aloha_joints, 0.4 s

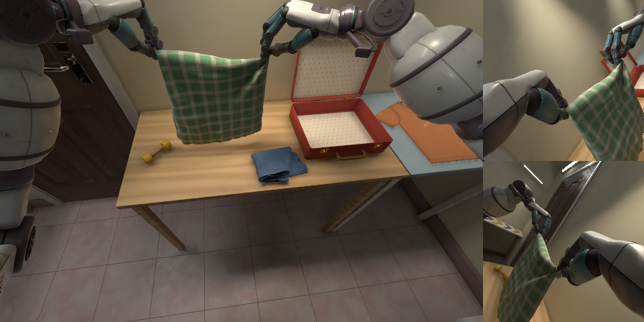R joints 75 53 -35 108 105 -44 -31, 742 -137 342, 29 56 -77, 36 69 63, 0, tips 17 62 148, 31 66 154, 5 67 154. L joints 68 35 -15 121 52 -76 11, 744 155 363, 39 -26 -88, -75 47 -47, 0, tips 20 -51 154, 30 -64 155, 6 -56 152. Torso joints 434. Base. Head -6 54. Camera 210 -8 599, 59 -6 -81, -10 -99 0
[1.190, 0.615, -0.260, 2.112, 0.905, -1.327, 0.184, 0.00, 0.020, -0.051, 0.154, 0.030, -0.064, 0.155, 0.006, -0.056, 0.152, 1.314, 0.929, -0.616, 1.885, 1.838, -0.769, -0.546, 0.00, 0.017, 0.062, 0.148, 0.031, 0.066, 0.154, 0.005, 0.067, 0.154, 0.434, 0.000, 0.000, 0.000, -0.104, 0.942]

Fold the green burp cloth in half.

[1.256, 0.563, -0.322, 2.011, 0.790, -1.330, 0.218, 0.00, 0.026, -0.087, 0.136, 0.028, -0.037, 0.142, 0.007, -0.049, 0.149, 1.383, 0.850, -0.642, 1.737, 1.854, -0.828, -0.620, 0.00, 0.025, 0.082, 0.138, 0.029, 0.046, 0.145, 0.007, 0.056, 0.149, 0.435, 0.000, 0.000, 0.000, -0.105, 0.942]
